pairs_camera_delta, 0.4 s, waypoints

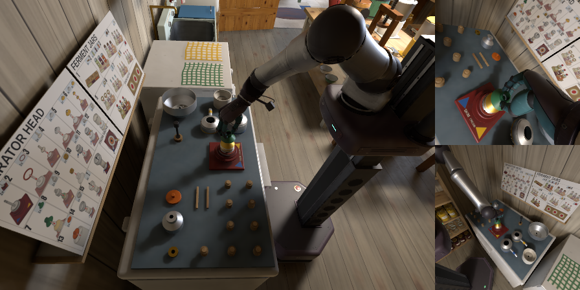R 44 -47 868, -8 66 75, -86 33 -38, 20, tips 15 29 124, 24 64 125, 6 63 126, -10 42 56, -22 42 51. Base. Camera 801, 4 -64 -77

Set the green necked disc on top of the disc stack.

position x=-1 y=+19 z=+23 rotation rx=-0.6 ry=-0.7 rz=+0.5 grip=-15 thumb thumb_x=+0 thumb_y=+10 thumb_z=-3 index index_x=-2 index_y=-5 index_z=-2 middle middle_x=+0 middle_y=-6 middle_z=-2 ring ring_x=+0 ring_y=+0 ring_z=+0 little little_x=+1 little_y=+0 little_z=+0 | base forward=+0 left=-1 turn_left=+0.0
